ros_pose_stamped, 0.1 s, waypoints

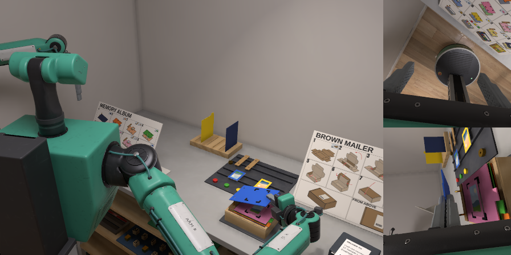R 297 -632 139, 84 50 -22, -11 -24 -96, 1. L 454 211 394, 0 0 -100, 0 -100 0, 110. Base. Camera -703 -574 893, 87 20 -44, 22 -98 0
right_pose: {position: {x: 0.2973, y: -0.6319, z: 0.1386}, orientation: {x: -0.707, y: 0.332, z: -0.348, w: 0.518}}
right_gripper: {position: 0.0010}
left_pose: {position: {x: 0.4539, y: 0.2111, z: 0.3941}, orientation: {x: -1.000, y: 0.000, z: 0.001, w: 0.000}}
left_gripper: {position: 0.1100}
base: {forward: 0.0000, left: 0.0000, turn_left: 0.000}

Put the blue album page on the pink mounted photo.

right_pose: {position: {x: 0.2981, y: -0.6316, z: 0.1318}, orientation: {x: -0.707, y: 0.332, z: -0.348, w: 0.519}}
right_gripper: {position: 0.0003}
left_pose: {position: {x: 0.4537, y: 0.2116, z: 0.3941}, orientation: {x: -1.000, y: 0.000, z: 0.001, w: 0.000}}
base: {forward: -0.0001, left: 0.0004, turn_left: 0.000}
